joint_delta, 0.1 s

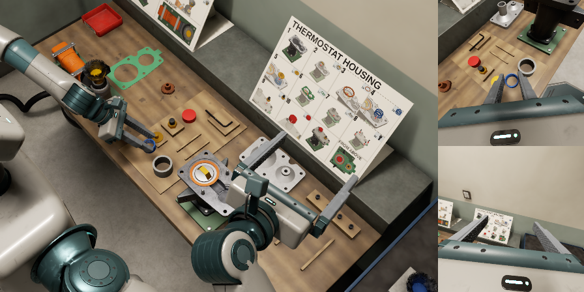R joints 68 78 -2 143 -99 90 50, 459 -382 1483, 95 12 -29, 13 -99 0, 128. L joints 61 61 -100 133 -154 43 46, 480 167 913, 43 -47 -77, -74 -67 0, 38. Torso joints 819. Base. Camera 32 -588 2234, 38 38 -84, 71 -70 0

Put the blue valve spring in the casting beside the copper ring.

R504499497498500501499500 L564445525534563592538490 T499 B500500500
